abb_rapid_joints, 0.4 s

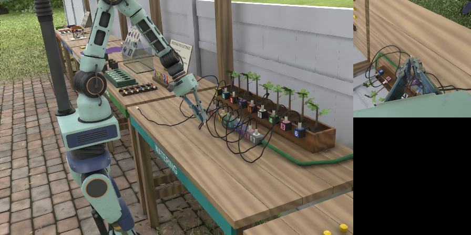R joints -14 19 -18 132 -60 22 10, 452 -138 1020, 27 -43 -86, -60 62 -50, 10. Torso joints 440. Base. Camera -160 -1485 1595, 32 87 -36, 92 -38 -9
MoveAbsJ [-13.8,18.7,-18.1,132.3,-60.0,22.3,9.8], vmax, fine, tool0;
g_MoveTo 10.0;
Set_torso [440.3];
Set_base [0.0,0.0,0.0];

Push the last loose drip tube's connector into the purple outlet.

MoveAbsJ [-10.2,18.9,-17.8,129.0,-54.2,11.5,14.5], vmax, fine, tool0;
g_MoveTo 0.3;
